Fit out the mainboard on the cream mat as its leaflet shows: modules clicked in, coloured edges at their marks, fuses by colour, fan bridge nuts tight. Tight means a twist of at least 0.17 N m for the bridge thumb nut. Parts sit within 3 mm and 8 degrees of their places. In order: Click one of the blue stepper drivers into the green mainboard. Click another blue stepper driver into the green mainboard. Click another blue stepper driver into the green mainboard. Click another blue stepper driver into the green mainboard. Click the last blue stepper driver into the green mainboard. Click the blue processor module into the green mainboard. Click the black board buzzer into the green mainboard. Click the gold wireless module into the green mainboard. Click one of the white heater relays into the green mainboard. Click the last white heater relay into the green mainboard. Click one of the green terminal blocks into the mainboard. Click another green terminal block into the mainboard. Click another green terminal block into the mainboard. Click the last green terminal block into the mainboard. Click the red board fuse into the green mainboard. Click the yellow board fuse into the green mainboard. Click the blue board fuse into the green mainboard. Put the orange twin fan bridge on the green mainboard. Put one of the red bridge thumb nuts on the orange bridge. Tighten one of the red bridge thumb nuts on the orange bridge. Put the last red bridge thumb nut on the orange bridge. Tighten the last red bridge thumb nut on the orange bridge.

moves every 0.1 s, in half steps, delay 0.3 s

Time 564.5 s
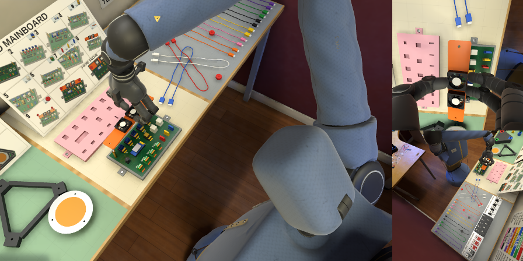C559 R457691382498600500584501446034t500471659i515528660m485526660e562574411

R506524494500500519500
R504524495501500516500
R502522496500502512500
R501514497
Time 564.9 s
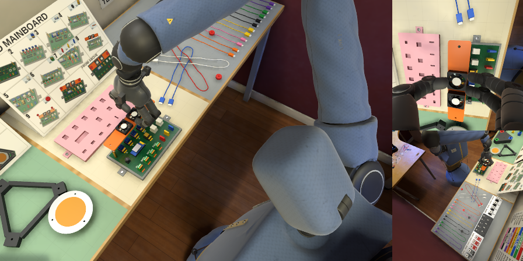C559 R458694381489599501583510446034t500471659i515528660m485526660e567576415

R500508496
hold
R501500497
hold
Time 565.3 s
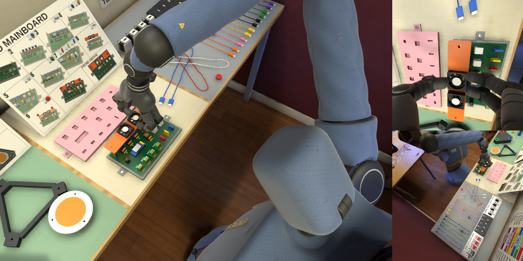C559 R458699381482598501582516445034t500471659i515528660m485526660e570580420

hold
hold
hold
hold
